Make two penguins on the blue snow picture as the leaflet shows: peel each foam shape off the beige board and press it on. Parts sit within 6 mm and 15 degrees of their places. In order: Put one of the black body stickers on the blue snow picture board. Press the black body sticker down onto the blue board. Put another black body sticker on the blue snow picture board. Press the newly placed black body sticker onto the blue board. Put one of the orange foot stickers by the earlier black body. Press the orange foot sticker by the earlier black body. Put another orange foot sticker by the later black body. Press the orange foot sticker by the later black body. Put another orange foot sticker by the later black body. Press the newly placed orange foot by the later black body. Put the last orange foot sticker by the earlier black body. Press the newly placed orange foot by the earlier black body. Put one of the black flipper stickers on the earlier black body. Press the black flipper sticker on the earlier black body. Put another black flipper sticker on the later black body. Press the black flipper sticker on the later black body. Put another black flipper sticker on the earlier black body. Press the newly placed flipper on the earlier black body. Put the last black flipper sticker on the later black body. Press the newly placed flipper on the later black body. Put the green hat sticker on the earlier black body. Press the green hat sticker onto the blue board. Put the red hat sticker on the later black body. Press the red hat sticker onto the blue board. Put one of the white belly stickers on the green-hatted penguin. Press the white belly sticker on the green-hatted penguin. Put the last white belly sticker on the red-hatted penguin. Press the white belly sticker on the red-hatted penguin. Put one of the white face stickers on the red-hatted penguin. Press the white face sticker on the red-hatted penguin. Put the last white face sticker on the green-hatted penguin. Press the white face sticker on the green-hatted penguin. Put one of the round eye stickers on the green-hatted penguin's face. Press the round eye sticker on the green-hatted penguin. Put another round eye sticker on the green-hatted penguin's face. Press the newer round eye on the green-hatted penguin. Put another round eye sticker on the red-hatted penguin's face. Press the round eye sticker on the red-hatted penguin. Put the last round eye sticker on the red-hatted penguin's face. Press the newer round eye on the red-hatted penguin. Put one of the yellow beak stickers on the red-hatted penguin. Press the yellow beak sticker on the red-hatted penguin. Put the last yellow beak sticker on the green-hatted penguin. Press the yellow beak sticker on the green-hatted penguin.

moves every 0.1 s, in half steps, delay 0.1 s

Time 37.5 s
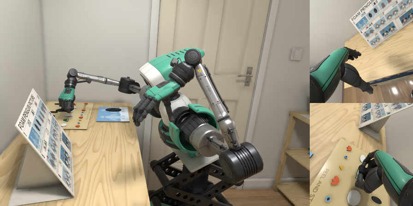C517 R391626594499600501501501400009t518530607i518565608m507544572r490541564l479539558e462595643 L504573442500600500595500531096t515512623i521394624m504394625r487393622l472396602e567590415

R607496539499494497500m500500501
R607498539499492497500
R607502539499492497500
R607502539499494497500
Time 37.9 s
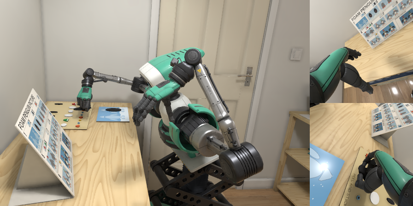C517 R417626603499600501507501400009t518530607i518565608m507544573r490541564l479540558e486596659 L504573442500600500595500531096t515512623i521394624m504394625r487393622l472396602e567590415

R607502539499494497500e601506530
R606506540498494499500
R604510539498494499500
R605514538499494497500
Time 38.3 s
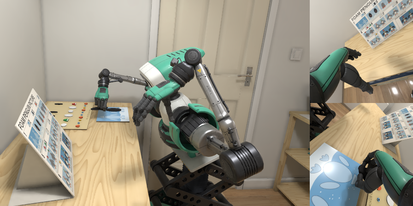C517 R439627611498600501511501401009t518530607i518565608m507544573r490541565l479540558e509597663 L504573442500600500595500531096t515512623i521394624m504394625r487393622l472396602e567590415

R591518533499494497500
R570522526499494497500e575512493
R544520518
R519510508
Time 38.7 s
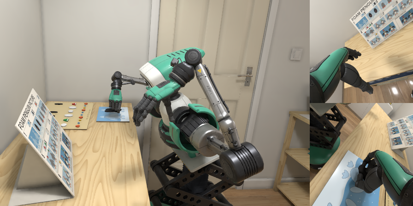C517 R454631616499600501514501401009t518530607i518565608m507544573r490541565l479540558e524598662 L504573442500600500595500531096t515512623i521394624m504394625r487393622l472396602e567590415

hold
hold
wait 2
R499500502
hold
